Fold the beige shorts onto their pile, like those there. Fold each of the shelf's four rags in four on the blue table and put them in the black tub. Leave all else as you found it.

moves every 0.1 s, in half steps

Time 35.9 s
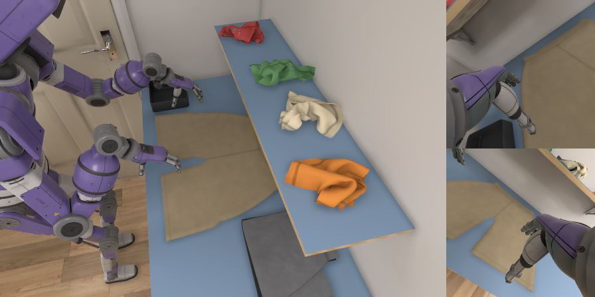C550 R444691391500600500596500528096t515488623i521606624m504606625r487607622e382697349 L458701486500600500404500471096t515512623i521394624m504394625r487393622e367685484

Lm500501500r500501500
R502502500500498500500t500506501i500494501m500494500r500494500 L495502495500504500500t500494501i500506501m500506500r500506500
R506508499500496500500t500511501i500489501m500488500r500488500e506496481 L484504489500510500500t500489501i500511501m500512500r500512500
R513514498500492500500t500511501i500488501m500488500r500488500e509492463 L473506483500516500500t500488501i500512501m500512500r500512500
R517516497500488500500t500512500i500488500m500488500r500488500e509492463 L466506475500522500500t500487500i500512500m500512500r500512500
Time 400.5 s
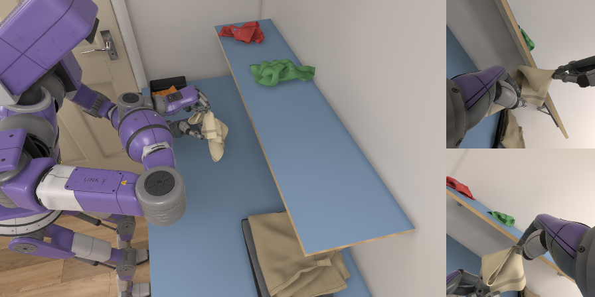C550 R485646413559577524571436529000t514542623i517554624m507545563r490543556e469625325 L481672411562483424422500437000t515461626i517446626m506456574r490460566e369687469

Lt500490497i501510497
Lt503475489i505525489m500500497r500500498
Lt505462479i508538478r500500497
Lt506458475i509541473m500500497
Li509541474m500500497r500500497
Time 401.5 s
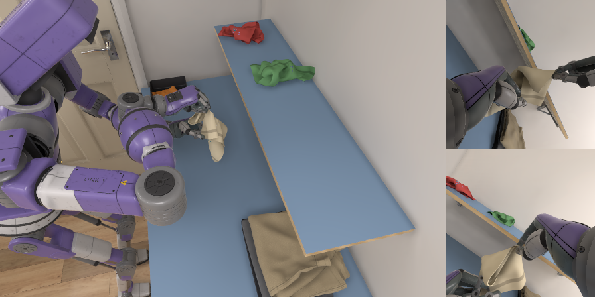C550 R485646413559577524571436529000t514542623i517554624m507545563r490543556e469625325 L481672411562483424422500437000t515460625i516447626m506456566r490460559e369687469

Lm500500497
hold
Lm500499498r500499499
hold
Lr500499499
Lr500499499
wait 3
Rt506532482i507469481r500500499
Rt504525488i504475487m500500499
Rt503517493i503483492
Rt503513495i502487495
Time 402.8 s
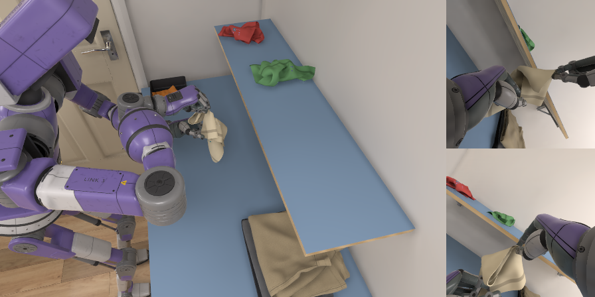C550 R485646413559577524571436529000t514541623i517554624m507545562r490543555e469625325 L481672411562483424422500437000t515460625i516447626m506455563r490457556e369687469

Rt502510496i501490496
Rt502508497i501492497
Rt502507498i501493498
Rt502506499i501495499m500500501
Rt502505499i500496499r500500501
Rm500500502r500500502
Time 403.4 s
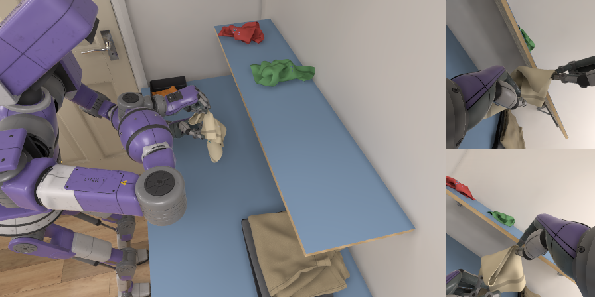C550 R485646413559577524571436529000t514540624i517554625m507545563r490543555e469625325 L481672411562483424422500437000t515460625i516447626m506455563r490457556e369687469

Rm500499502r500499502
Rt502504499m500499503r500499502 L498502500
Ri501497499r500499502 L496508501
Rm500500502 L493510503
Ri500497499 L491510502
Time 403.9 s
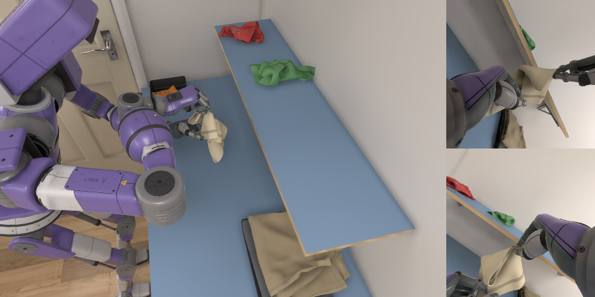C550 R485646413559577524571436529000t514540624i517554625m507544566r490542559e469625325 L480674411562483424422500437000t515460625i516447626m506455563r490457556e367687468

Rr500500501 L491512502
Rm500500501 L492512500
L492510500
L493510503
Rr500500501 L493512503
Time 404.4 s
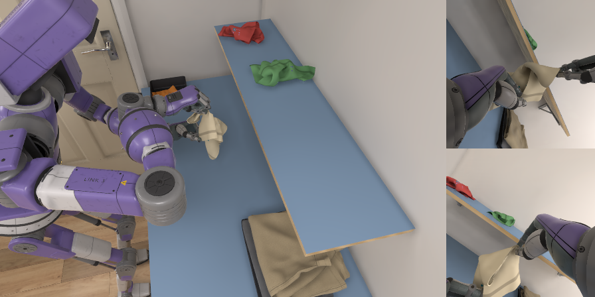C550 R485646413559577524571436529000t514540624i516554625m507544568r490542560e469625325 L478677412562483424423500437000t515460625i516447626m506455563r490457556e364689466

L492512500
L492512500
Rt501504499 L491510502
L491510502
L492510500
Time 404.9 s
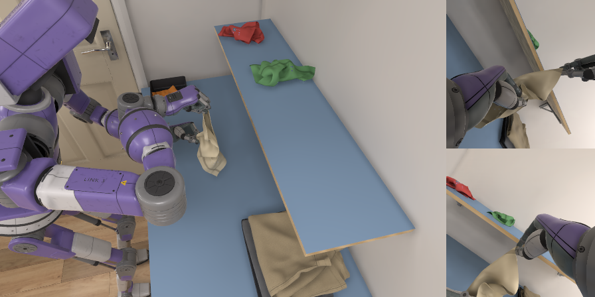C550 R485646413559577524571436529000t514540624i516554625m507544568r490542561e469625325 L475680412562483424422500437000t515460625i516447626m506455563r490457556e360689464

L494510501
hold
hold
hold
hold
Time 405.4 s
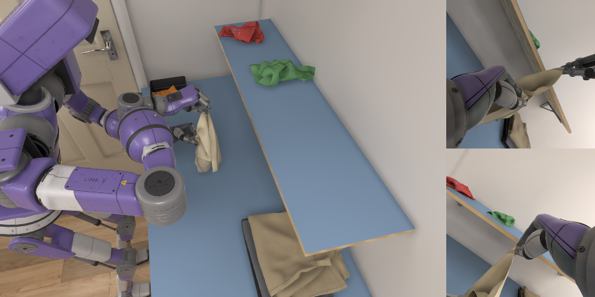C550 R485646413559577524571436529000t514540624i516554625m507544568r490542561e469625325 L475681412562483424422500437000t515460625i516447626m506455563r490457556e359689464

hold
hold
hold
hold
hold
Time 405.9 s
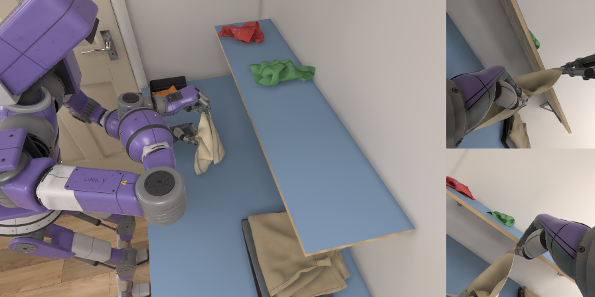C550 R485646413559577524571436529000t514540624i516554625m507544568r490542561e469625325 L475681412562483424422500437000t515460625i516447626m506455563r490457556e359689464

hold
Rt502513495i502488495m500500501
Rt504525488i505476488
Rt506537479i508465478m500500498r500500498
Rt506537479m500500497
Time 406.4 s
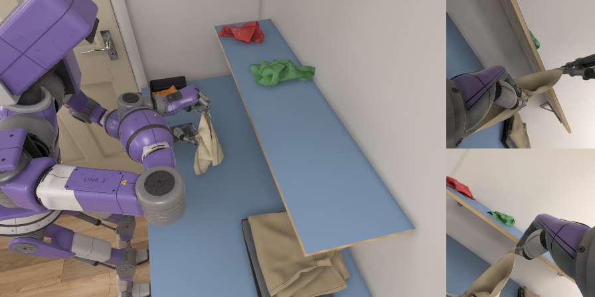C550 R485646414559577524571436529000t514542623i517552624m507544568r490542560e469625325 L475681412562483424422500437000t515460625i516447626m506455563r490457556e359689464

Rr500501497
Rm500500497
Rr500501498
Rm500501498 Le489512473
Le476524443
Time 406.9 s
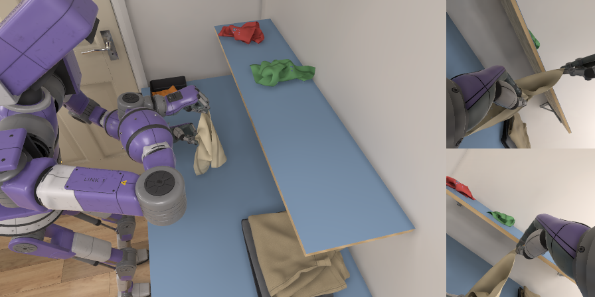C550 R485646414559577524571436529000t513543623i517552624m507544564r490543557e469625325 L475681412562483424422500437000t515460625i516447626m506455563r490457556e358690462

Rr500500499 Le476524434
Le483516448
Le490508468
Le495504481
Le498504487
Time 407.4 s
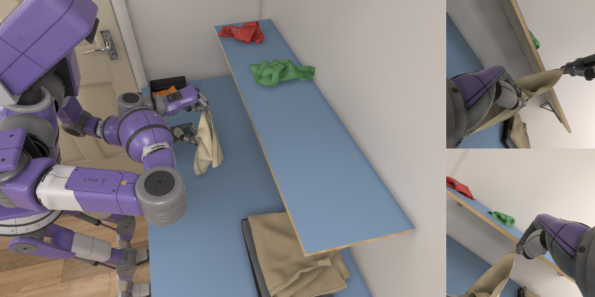C550 R485646413559577524571436529000t513543623i517552624m507545563r490543556e469625325 L475681412562483424422500437000t515460625i516447626m506455563r490457556e354694450

hold
Le497502493
hold
hold
Le499500496
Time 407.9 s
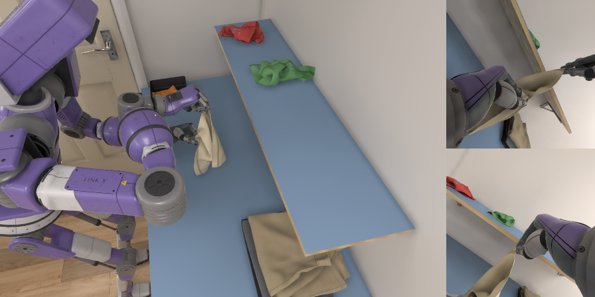C550 R485646413559577524571436529000t513543623i517552624m507545563r490543556e469625325 L475681412562483424423500437000t515460625i516447626m506455563r490457556e354694449

L500500502
R498500498500500502500 L497498507506502503500
R499500496499500504500 L493494513511504506500e495490528
R497500493497502507500 L490488521516506511500
R497502493496502509500 L489484528522508514500
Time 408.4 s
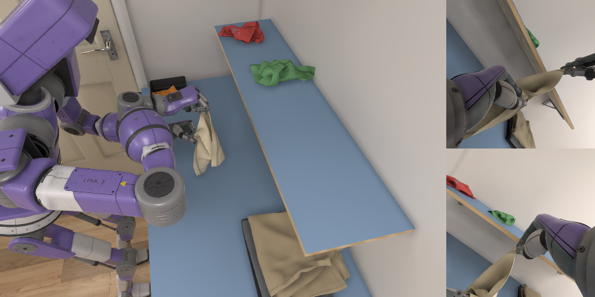C550 R484646412557579523573439529000t513543623i517552624m507545563r490543556e469624324 L473680415561491421421501439000t515460625i516447626m506455563r490457556e353693453

R497502493496502511500 L488484532523510517500
R497502493496502511500 L488484532525510517500
R498502491496502511500 L488482530525510517500
R498502491496502511500 L489482528525510517500
R498502491493502513500 L490482531525510517500
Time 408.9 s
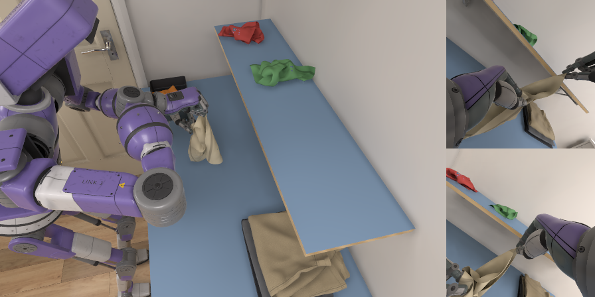C550 R483647410548585519580448530000t513543623i517552624m507545563r490543556e468624323 L470677423553520417416501447000t515460625i516447626m506455563r490457556e354681475

R496502491493502513500 L493480529525510517500
R496504491496502511500e498490498 L493480527527510517500
R498504491496502511500 L493480525528510515500
R498504491496502511500 L496478524528510513500
R496506491496502511500 L496478524528510511500
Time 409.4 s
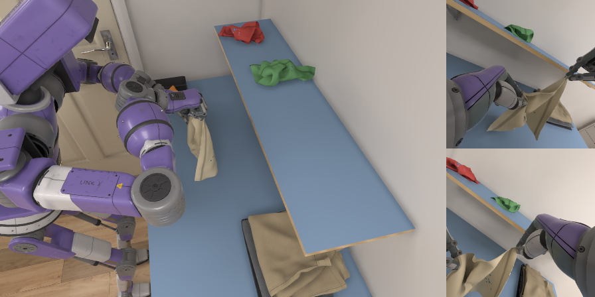C550 R482648408539591514586459531000t512543623i517552624m507545563r490543556e468622322 L467672431540547422411501455000t515460625i516447626m506455563r490457556e361662493

R496506491495502513500 L496476524528510511500
R498504491495502513500 L494476521528510513500
R498506489496504511500 L494476523530510514500
R496508491496504511500 L496478522528510511500
R496506491496502511500 L498478522528510511500
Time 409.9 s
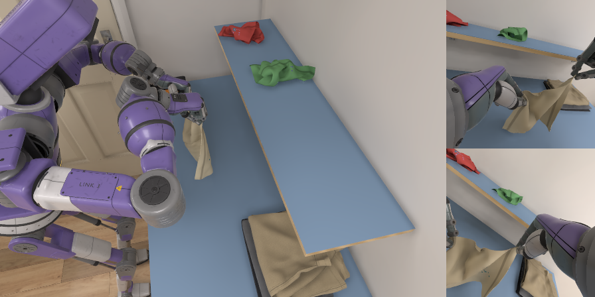C550 R480650405528595509591470530000t512543623i517552624m507545563r490543556e468622322 L465667437527571435407502463000t515459625i516447626m506455563r490457556e367647501

R496506491495502513500 L496480520528508513500
R498508491495502513500 L496480520530508514500
R498508491496502511500 L497482518530510512500
R496510491496502511500 L497482518531508510500
R493510493496504511500 L497484516531504510500
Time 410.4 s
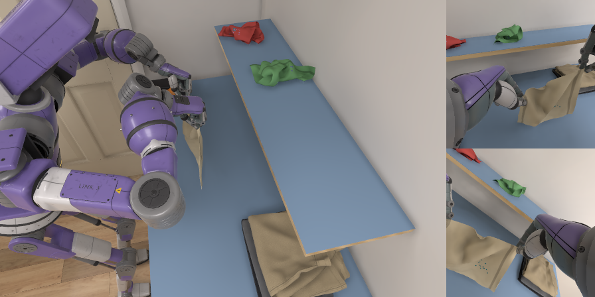C550 R479652402517598505594482529000t512543623i517552624m507545563r490543556e468623321 L464662444514589456404501471000t515459625i516447626m506455563r490457556e376644502

R495510493496504511500 L497486514531504510500
R495510493498504512500 L499486516531504510500
R495510493498504512500 L499488516531504510500
R495512493496504511500e500496500 L499488514531504508500e542484496
R493512495496504511500e500490498 L500488512529504507500
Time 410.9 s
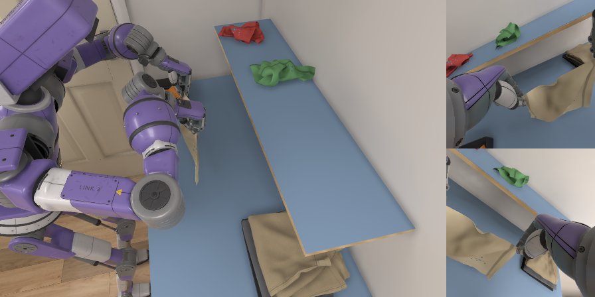C550 R477655400506600502596493526000t512543623i517551624m507545563r490543556e468624321 L463659449505599484403501475000t515459625i516446626m506455563r490457556e388642500

R495510495498504510500e500488498 L498492510525502507500
R497508495499504508500e501488496 L499494508521502506500
R497506495497502506500e500488498 L499498506515502505500i509542473
Re500490498 L501496504
hold
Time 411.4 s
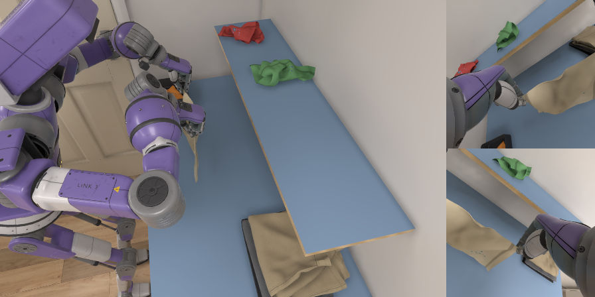C550 R476657399500600500597500524000t512543623i517551624m507545563r490543556e468621320 L463658452501600500403501476000t515459625i516446626m506455563r490457556e394640499

R500502500 L500500500500500502500
hold
hold
hold
hold
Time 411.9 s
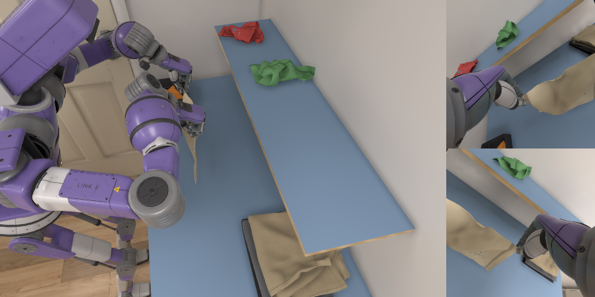C550 R476657399500600500597500524000t512543623i517551624m507545563r490543556e468621320 L463658452500600500403500476000t515459625i516446626m506455563r490457556e394640499

hold
hold
hold
hold
hold
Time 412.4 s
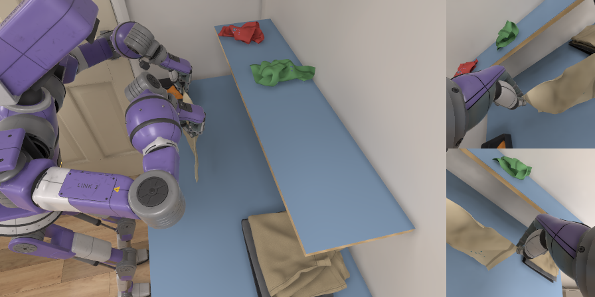C550 R476658399500600500597500524000t512543623i517551624m507545563r490543556e468621320 L463658452500600500403500476000t515459625i516446626m506455563r490457556e394640499

hold
hold
hold
hold
hold
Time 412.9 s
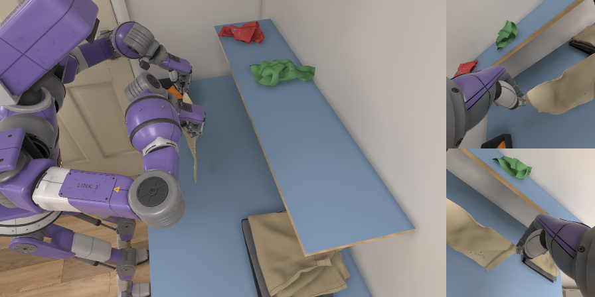C550 R476658399500600500597500524000t512543623i517551624m507545563r490543556e468621320 L463658452500600500403500476000t515459625i516446626m506455563r490457556e394640499

hold
hold
Lt506460477
hold
hold
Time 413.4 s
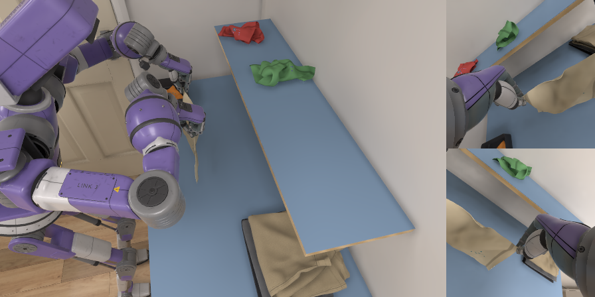C550 R476657399500600500597500524000t512543623i517551624m507545563r490543556e468621320 L463658452500600500403500476000t515459624i516446626m506455563r490457556e394640499

hold
hold
hold
hold
hold
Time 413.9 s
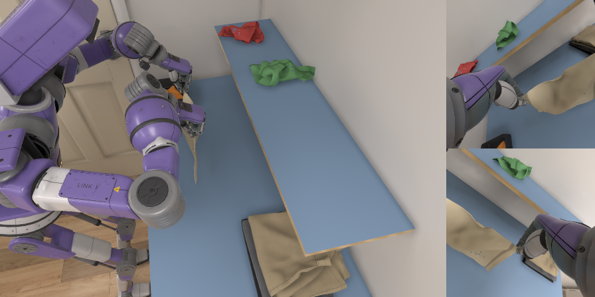C550 R476657399500600500597500524000t512543623i517551624m507545563r490543556e468621320 L463658452500600500403500476000t515459624i516446626m506455563r490457556e394640499

hold
hold
hold
hold
hold
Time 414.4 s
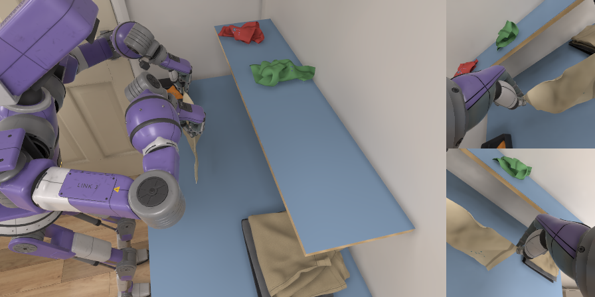C550 R476657399500600500597500524000t512543623i517551624m507545563r490543556e468621320 L463658452500600500403500476000t515459624i516446626m506455563r490457556e394640499

hold
hold
hold
hold
hold
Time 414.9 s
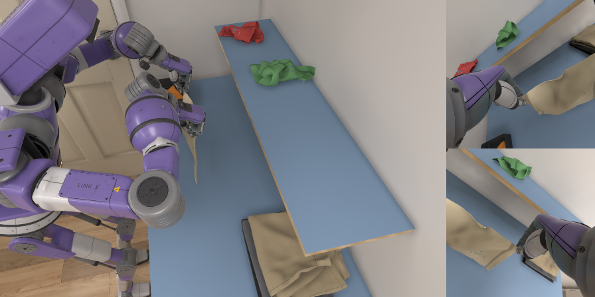C550 R476657399500600500597500524000t512543623i517551624m507545563r490543556e468621320 L463658452500600500403500476000t515459624i516446626m506455563r490457556e394640499

hold
hold
hold
hold
hold
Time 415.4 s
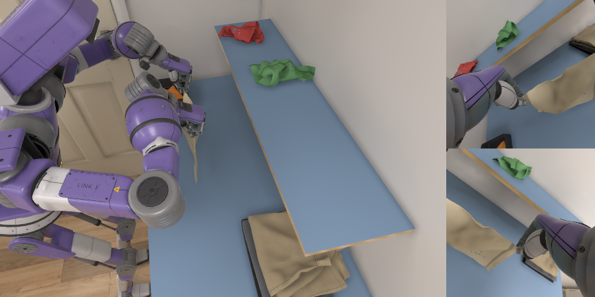C550 R476657399500600500597500524000t512543623i517551624m507545563r490543556e468621320 L463658452500600500403500476000t515459624i516446626m506455563r490457556e394640499

hold
hold
hold
hold
hold
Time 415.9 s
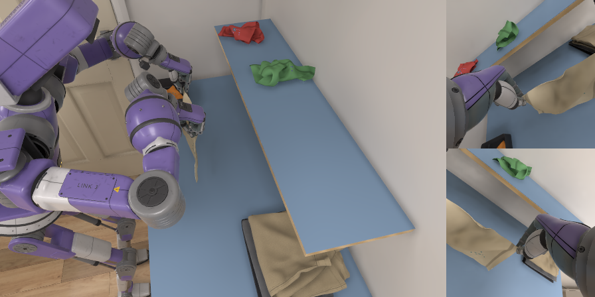C550 R476657399500600500597500524000t512543623i517551624m507545563r490543556e468621320 L463658452500600500403500476000t515459624i516446626m506455563r490457556e394640499

hold
hold
hold
hold
hold
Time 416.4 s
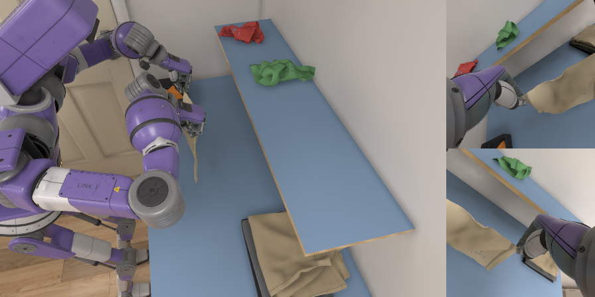C550 R476657399500600500597500524000t512543623i517551624m507545563r490543556e468621320 L463658452500600500403500476000t515459624i516446626m506455563r490457556e394640499

hold
hold
hold
hold
hold
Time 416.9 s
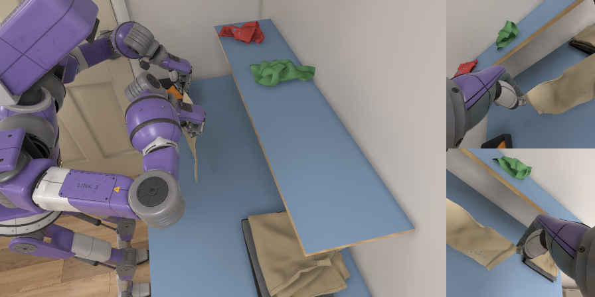C550 R476658399500600500597500524000t512543623i517551624m507545563r490543556e468621320 L463658452500600500403500476000t515459624i516446626m506455563r490457556e394640499

hold
hold
hold
hold
hold
hold
